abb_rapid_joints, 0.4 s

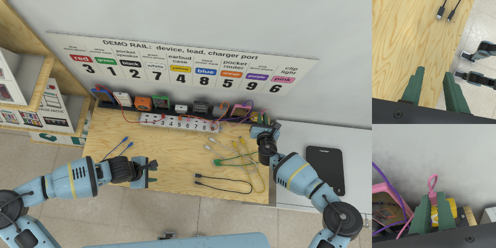R joints 116 39 -122 86 12 -41 -74, 725 -273 127, 90 -1 -43, -1 -100 0, 11. L joints 138 52 -124 124 104 -47 -19, 417 159 157, 6 -40 -91, -99 -14 0, 30. Torso joints 448. Base. Camera 339 19 1123, 30 3 -95, 11 -99 0
T_ROB_R: MoveAbsJ [115.7,38.6,-122.5,86.1,11.7,-40.6,-73.8], vmax, fine, tool0;
T_ROB_R: g_MoveTo 11.3;
T_ROB_L: MoveAbsJ [137.6,51.5,-124.1,123.9,104.3,-47.4,-19.5], vmax, fine, tool0;
T_ROB_L: g_MoveTo 30.4;
Set_torso [447.6];
Set_base [0.0,0.0,0.0];

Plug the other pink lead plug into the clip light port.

T_ROB_R: MoveAbsJ [113.3,36.7,-121.8,81.7,10.4,-38.7,-72.9], vmax, fine, tool0;
T_ROB_R: g_MoveTo 0.0;
T_ROB_L: MoveAbsJ [137.5,51.6,-124.1,123.9,104.3,-47.4,-19.5], vmax, fine, tool0;
Set_base [0.0,0.2,0.0];
